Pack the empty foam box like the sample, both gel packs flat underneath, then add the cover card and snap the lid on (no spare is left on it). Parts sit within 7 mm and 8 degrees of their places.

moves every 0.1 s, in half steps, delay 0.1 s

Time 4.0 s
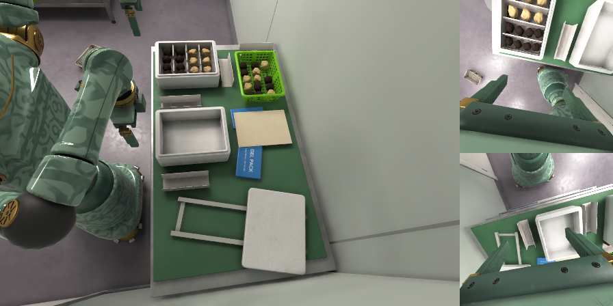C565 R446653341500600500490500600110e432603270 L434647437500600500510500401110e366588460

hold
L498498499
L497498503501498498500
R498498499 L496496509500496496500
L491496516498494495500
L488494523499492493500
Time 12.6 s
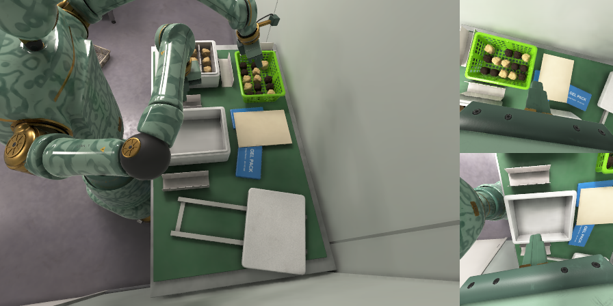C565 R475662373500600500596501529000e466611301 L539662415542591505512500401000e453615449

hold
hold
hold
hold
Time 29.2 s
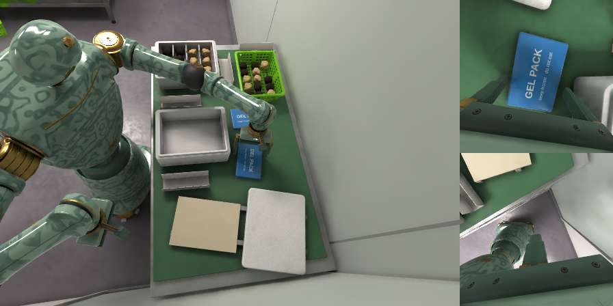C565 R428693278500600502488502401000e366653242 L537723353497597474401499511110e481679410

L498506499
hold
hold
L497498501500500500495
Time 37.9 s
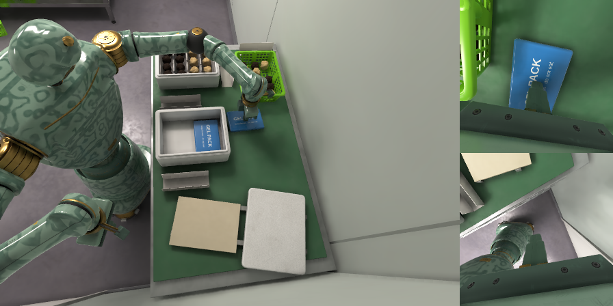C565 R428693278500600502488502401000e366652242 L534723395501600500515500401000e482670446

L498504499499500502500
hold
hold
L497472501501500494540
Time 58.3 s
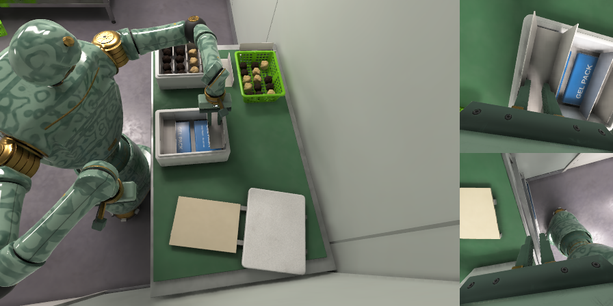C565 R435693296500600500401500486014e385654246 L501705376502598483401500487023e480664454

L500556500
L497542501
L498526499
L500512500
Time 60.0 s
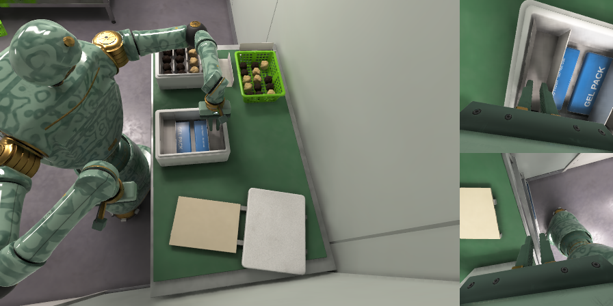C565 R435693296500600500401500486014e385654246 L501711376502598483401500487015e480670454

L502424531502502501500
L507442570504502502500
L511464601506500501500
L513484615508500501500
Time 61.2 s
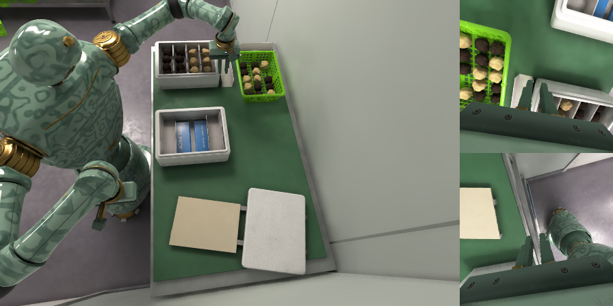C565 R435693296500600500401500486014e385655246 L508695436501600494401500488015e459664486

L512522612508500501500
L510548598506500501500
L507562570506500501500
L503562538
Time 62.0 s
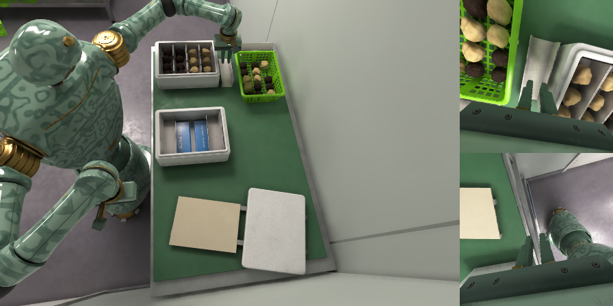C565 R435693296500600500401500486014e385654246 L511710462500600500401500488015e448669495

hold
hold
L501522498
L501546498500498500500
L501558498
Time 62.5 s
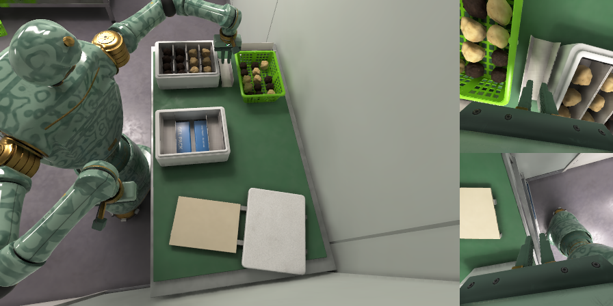C565 R435693296500600500401500486014e385654246 L511712461500600500401500487015e448670495

L498556499
L498546499
L499534502
L500518500
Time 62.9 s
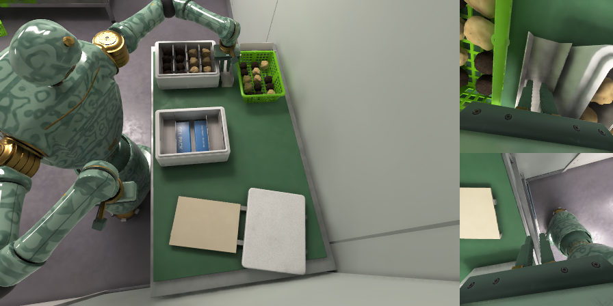C565 R435693296500600500401500486014e385654246 L511723461499600500401499487015e447671496

hold
hold
hold
L499498502501500498511
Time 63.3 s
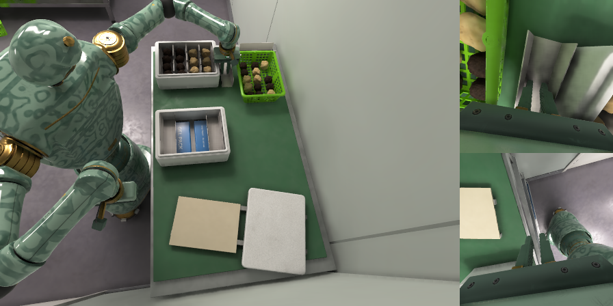C565 R435693296500600500401500486014e385654246 L511726461500600500401500487015e447672496

hold
L498498499500500500500
L498500499
hold
hold
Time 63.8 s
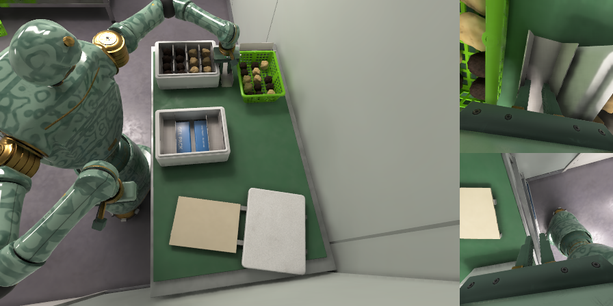C565 R435693296500600500401500486014e385654246 L511726461500600500401500487023e447672496

L499482502
L499450502
L498416499
L497392497
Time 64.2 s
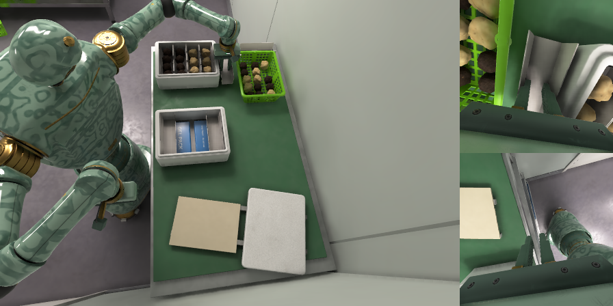C565 R435693296500600500401500486014e385654246 L511719461500600500401500487023e447671496

L494386484
Re501500498 L484392461e526472481
L472414433e528470480
L461446409e529474478
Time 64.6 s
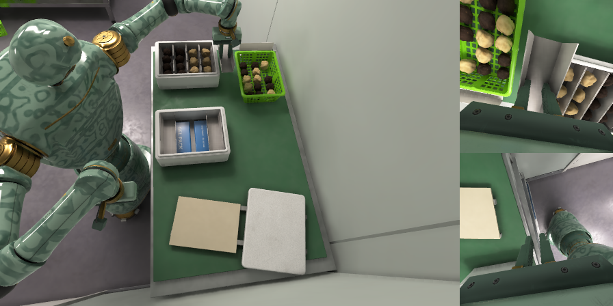C565 R435693296500600500401500486014e385654246 L509696455501600500401501487023e451667493

L455478393e531478474
L452492385
L450498385
L450500385
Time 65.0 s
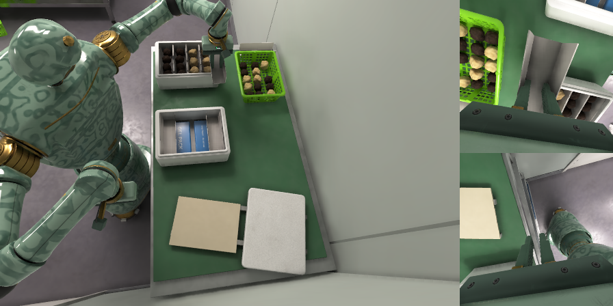C565 R435693296500600500401500486014e385654246 L501691436501600501401501487023e457662488

L451500383
L451500383
L451500383
L450500385497502503500
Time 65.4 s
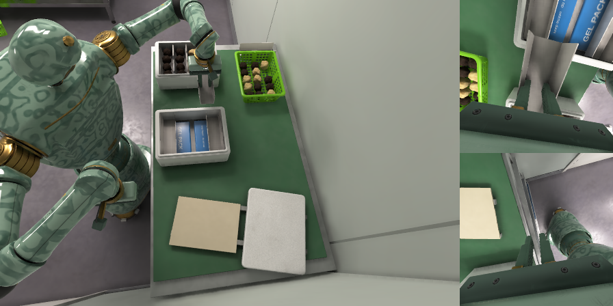C565 R435693296500600500401500486014e385654246 L490691411501600501401501486023e467657476

L450500385
L450500385
L450508385
L452524390
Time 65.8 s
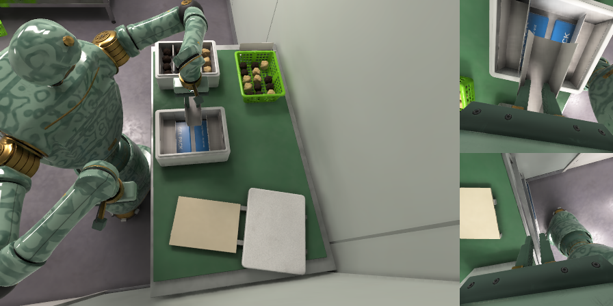C565 R435693296500600500401500486014e385654246 L479691384500600501401500487023e476651457

L462540412
L477552447e519534447
L488544477
L494522493
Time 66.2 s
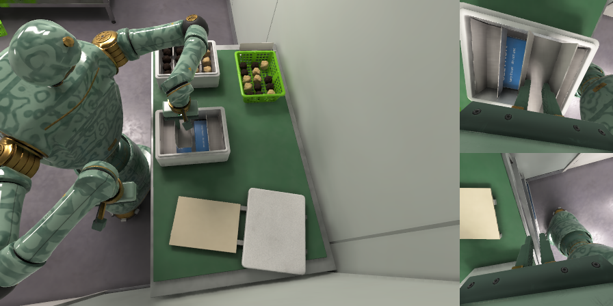C565 R435694296500600500401500486014e385655246 L472700368500600501401500487023e481652440

hold
hold
hold
hold
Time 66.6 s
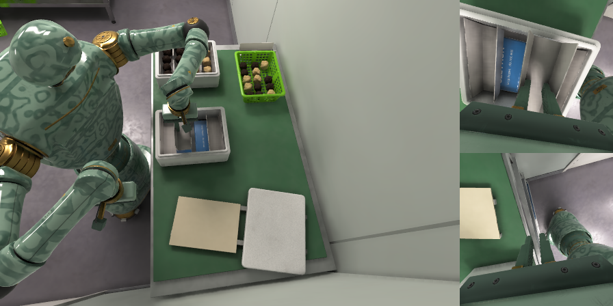C565 R435693296500600500401500486014e385655246 L472701368500600500401500487023e481655439

L500528500
L500554500
L500562500
L498556499
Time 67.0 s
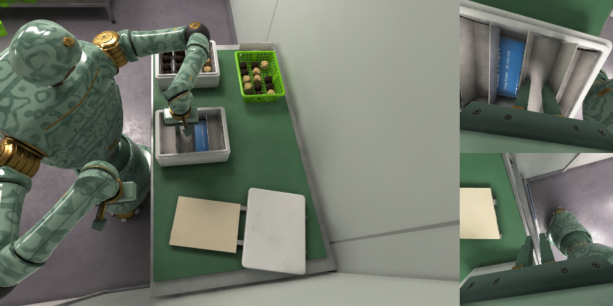C565 R435693296500600500401500486014e385655246 L472709367500600500401500487023e482659439

L497542501
L499528502500500500500
hold
L500502500
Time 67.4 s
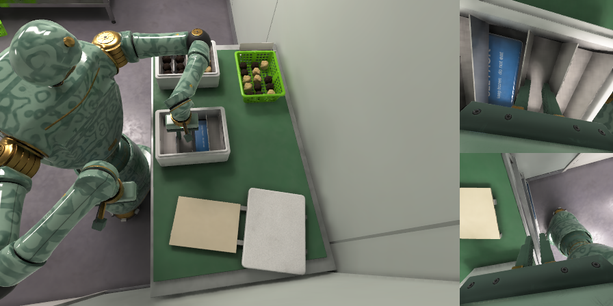C565 R435693296500600500401500486014e385655246 L472717368500600500401500488023e483665439

hold
hold
L499500502500500500496
hold
hold
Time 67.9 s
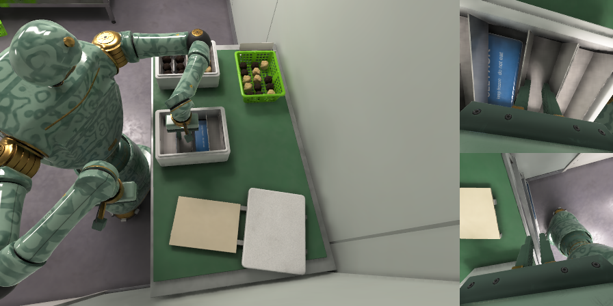C565 R435693296500600500401500486014e385655246 L472717368500600500401500487019e483666439

L498498499500500500496
hold
hold
L500494500
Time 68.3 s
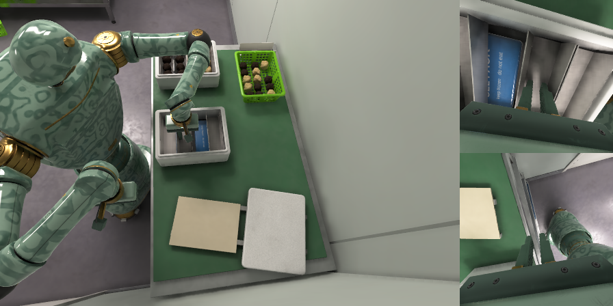C565 R435693296500600500401500486014e385655246 L472717367500600500401500487015e483666439

L499470502
L499440502
L499420502500498500500
L502412510500496500500e489446506
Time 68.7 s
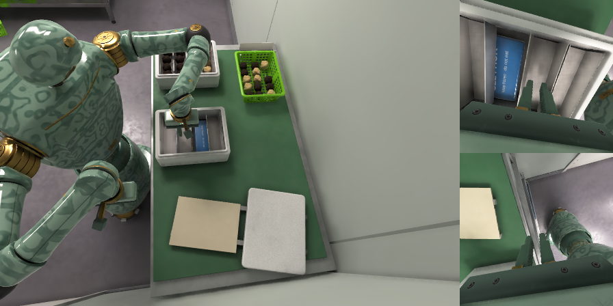C565 R435693296500600500401500486014e385655246 L472709368500600500401500487015e482661439

L519418537498486499500
L537434566494476498500
L549460589493466495500
L555482600493460495500
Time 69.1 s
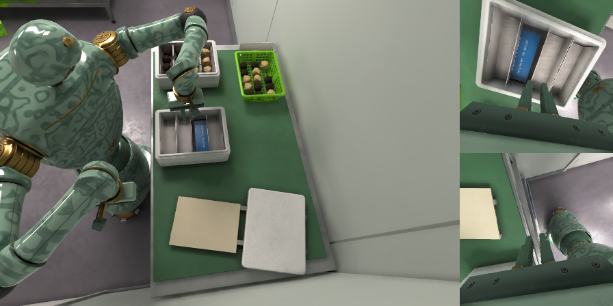C565 R435693296500600500401500486014e385655246 L476694375501600498403500477015e479651448

L558494603493460495500
L558500603493464495500
L558500603495464496500
L558500603495464496500
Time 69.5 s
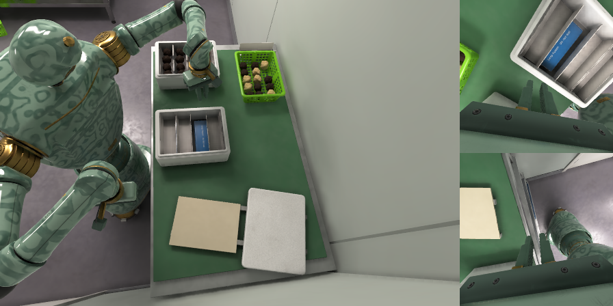C565 R435693296500600500401500486014e385655246 L490691400506599492415501448015e470654470

L559500604495464496500
L561500605495466496500
L559500604495466496500
L559500604496464494500
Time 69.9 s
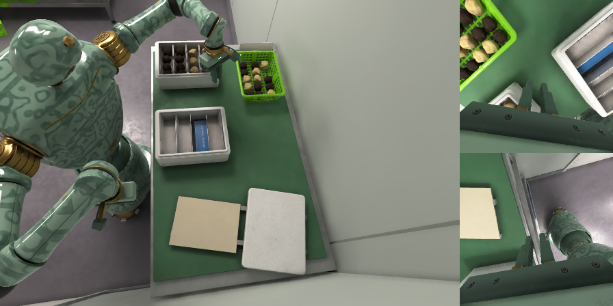C565 R435693296500600500401500486014e385655246 L503691422511599490431500427015e461660484

L559500606497466492500
L559500606499466493500
L561500605500466491500
L561500605500466491500
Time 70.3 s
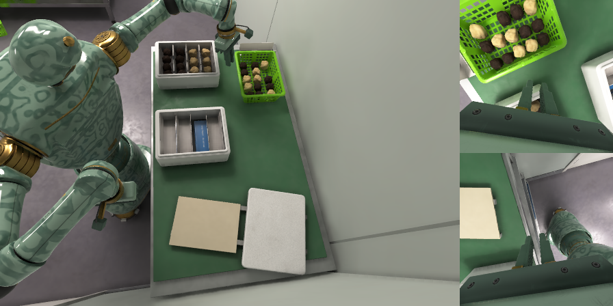C565 R435693296500600500401500486014e385655246 L516691445518598490452500412015e453664491

L559500606500466491500
L559498606500466491500
L561498605500466491500
L561502605500466491500
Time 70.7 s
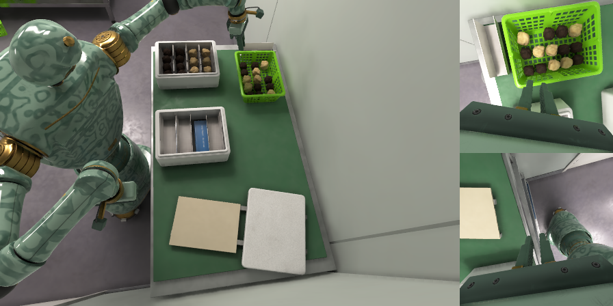C565 R435693296500600500401500486014e385655246 L529691468525597494476501403015e451665493

L562510603500460491500
L563522597498456488500
L562548579500466491500
L558570558502480494500
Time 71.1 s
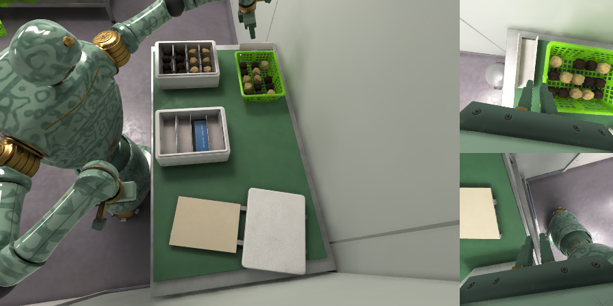C565 R435693296500600500401500486014e385655246 L541694487531595500502499400015e455665490

L547572533504490495500e527508477
L529558515502492496500
L514530504502496496500
L504510500
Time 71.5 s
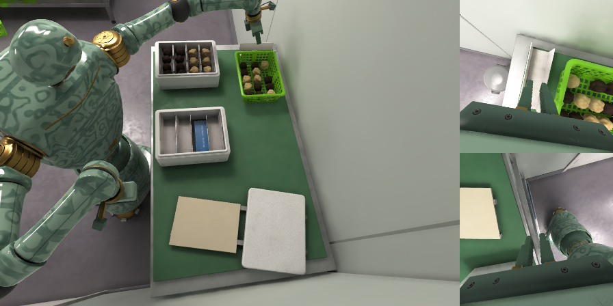C565 R435693296500600500401500486014e385655246 L550709496533594504513499401015e461667485

hold
hold
hold
L502522501
L503546499
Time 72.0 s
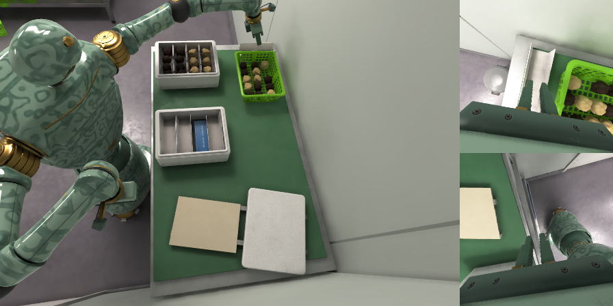C565 R435693296500600500401500486014e385655246 L551709495534594504513500401015e461667485

L503558499
L500556500
L497544501
L497530501
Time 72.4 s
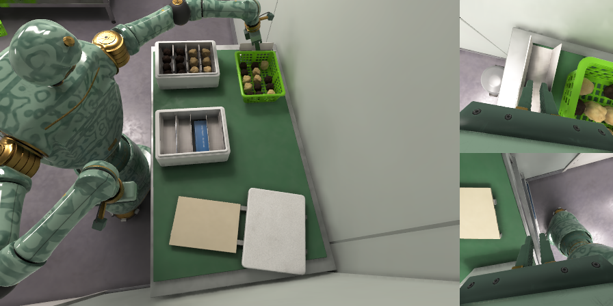C565 R435693296500600500401500486014e385655246 L551721495534594504513500401015e461671485

L499516502
L500504500
hold
hold
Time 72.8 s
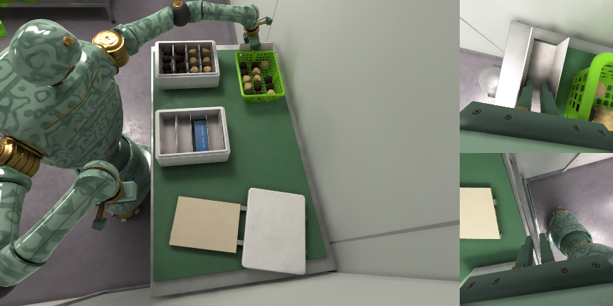C565 R435693296500600500401500486014e385655246 L551725495534594504513500401015e461672485

L498498499500500500511
hold
hold
L499498502
hold
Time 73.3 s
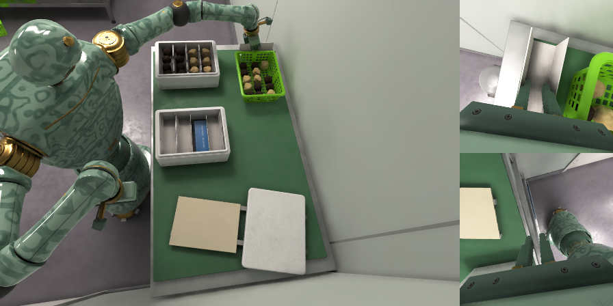C565 R435693296500600500401500486014e385655246 L551725495534594504513500401023e460672485

hold
L498494499
L498466499500502500500
L498432499500504500500
